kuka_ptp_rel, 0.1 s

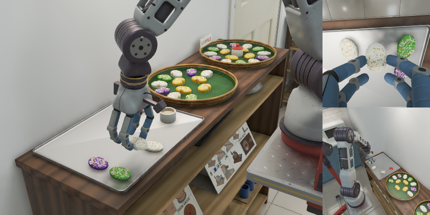R joints -46 21 119 -10 35 -34, 635 331 68, 14 0 -99, 3 100 0, 31, tips 18 -23 146, 18 24 147, -18 22 146, -18 -22 146. Torso joints 418. Camera 139 914 544, 50 -73 -46, -83 -56 -3

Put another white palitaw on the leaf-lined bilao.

PTP_REL {A1 1.54, A2 -1.29, A3 1.78, A4 -0.12, A5 -0.47, A6 0.09}
GRIP(27.6)
